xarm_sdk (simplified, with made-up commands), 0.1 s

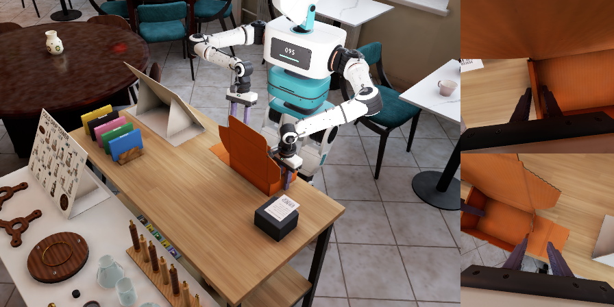R 436 -39 937, 21 11 -97, 8 -99 -9, 52. L 497 244 820, 0 0 -100, -15 -99 0, 30. Base. Camera 1512 819 1943, -59 -49 -64, -65 76 1
right.set_servo_cartesian([435.5, -39.2, 936.6, -174.6, -12.8, 3.6])
right.set_gripper_position(345)
left.set_servo_cartesian([496.9, 244.0, 820.3, -179.9, 0.2, -8.9])
left.set_gripper_position(200)
base.move(0.0, 0.0, 0.0)

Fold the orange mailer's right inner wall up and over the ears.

right.set_servo_cartesian([433.4, -76.4, 924.9, -176.3, -9.5, 0.7])
left.set_servo_cartesian([497.2, 243.7, 837.2, -179.9, 0.1, -8.9])
